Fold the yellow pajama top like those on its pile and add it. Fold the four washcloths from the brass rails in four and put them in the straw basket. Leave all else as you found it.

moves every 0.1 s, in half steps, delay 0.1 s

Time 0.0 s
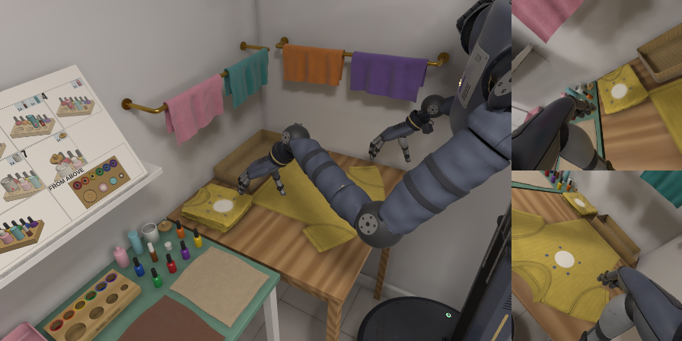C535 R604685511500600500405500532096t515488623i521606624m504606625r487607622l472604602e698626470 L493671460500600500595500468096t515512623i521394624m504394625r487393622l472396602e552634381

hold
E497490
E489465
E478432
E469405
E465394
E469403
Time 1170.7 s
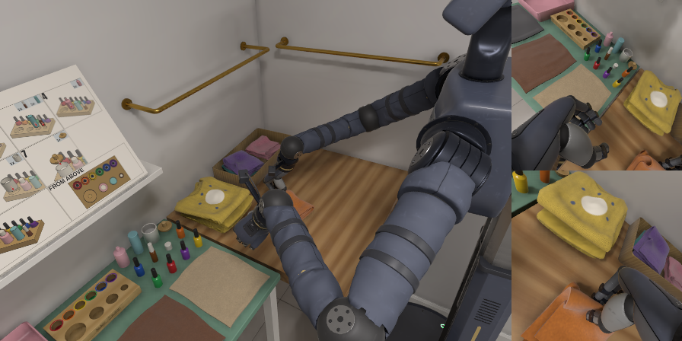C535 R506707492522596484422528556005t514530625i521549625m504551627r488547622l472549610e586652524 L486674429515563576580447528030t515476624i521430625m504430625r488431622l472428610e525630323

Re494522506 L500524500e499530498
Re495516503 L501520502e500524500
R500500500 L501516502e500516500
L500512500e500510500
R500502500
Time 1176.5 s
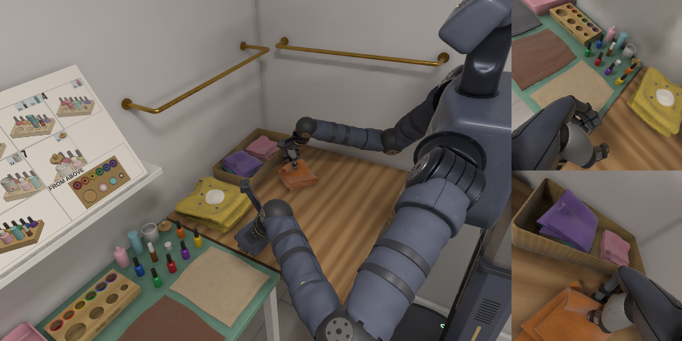C535 R520707542510599497445509583005t512530625i521549625m504552627r488548622l472549610e607676520 L486681429515563576580447528030t515476624i521430625m504430625r488431622l472428610e524638323

Re482528431
Re478522428
Re478516436
hold
R500500500
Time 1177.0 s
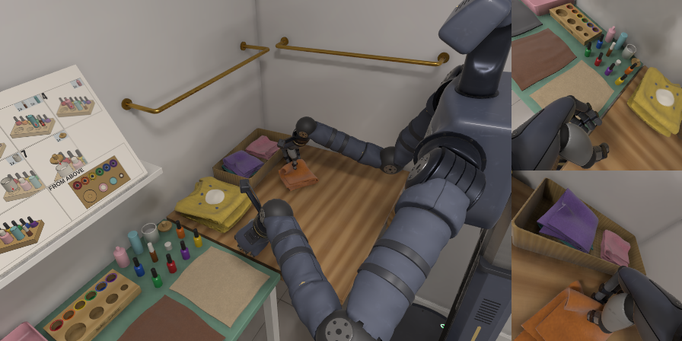C535 R520707542510599496445509583005t512530625i521549625m504552627r488548622l472549610e602683502 L486681429515563576580447528030t515476624i521430625m504430625r488431622l472428610e524638323

R501500502503500501500
hold
R500500500
hold
R501500502
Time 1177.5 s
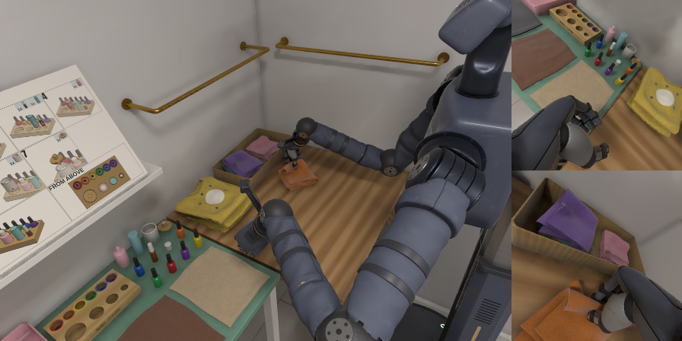C535 R520707542510599498445508583005t512530625i521549625m504552627r488548622l472549610e602683501 L486681429515563576580447528030t515476624i521430625m504430625r488431622l472428610e524638323

R504500507
R507500515502498499500e511496521
R508498521503496501500e518496532
R512498526503494501500e521494537
R514500529503494501500e522494536
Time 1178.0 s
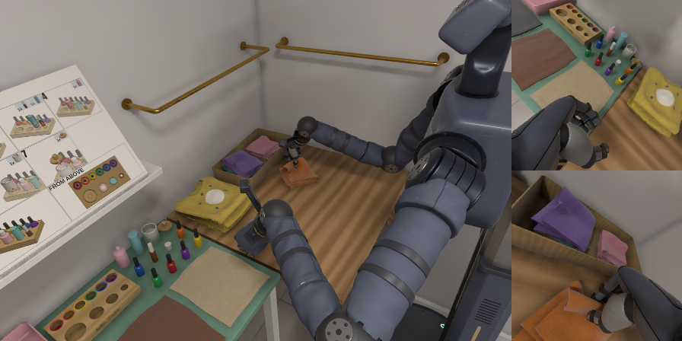C535 R521707545510599499443507582005t512530625i521549625m504552627r488548622l472549610e604683505 L486681429515563576580447528030t515476624i521430625m504430625r488431622l472428610e524638323

R511500533504494500500
R511500533504494500500
R511498533503494501500
R510500531504494502500
R510500534506492501500
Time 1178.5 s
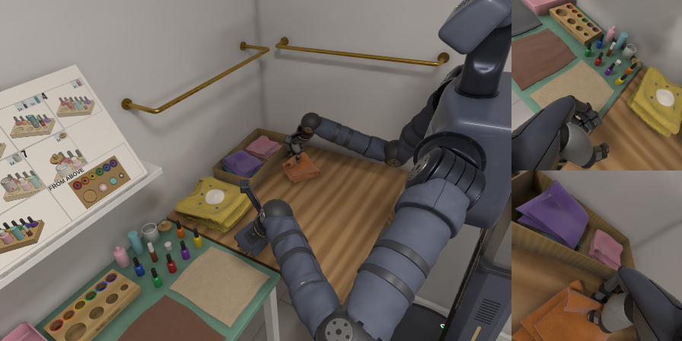C535 R525707554510599503438504579005t512530625i521549625m504552627r488548622l472549610e609681512 L486681429515563576580447528030t515476624i521430625m504430625r488431622l472428610e524638323

R510500534506488501500
R507498533506484501500
R507498529507484503500
R504498526505486504500
R502498518504488502500
